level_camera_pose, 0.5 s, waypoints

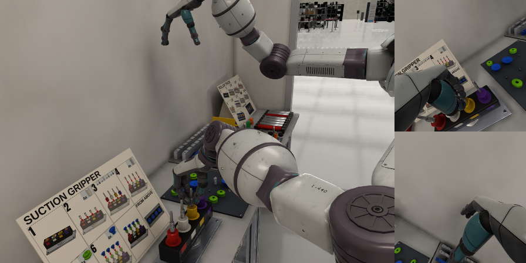R -70 88 1226, 0 100 0, -91 0 42, 119, tips 21 -14 152, 30 130 154, 6 130 155. L -37 524 789, 1 100 0, 91 -1 -42, 2, tips 22 -46 153, 34 -70 154, 8 -66 154. Base. Camera 670, -1 36 93, 100 4 0
R482522557500600500409500542119t500500500i500500500m500500500 L491631447501600500591499458002t500500500i500500500m500500500 B500500500

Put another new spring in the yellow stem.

R482522556 L491631447501600500591499458007t500503500i500497500m500496500
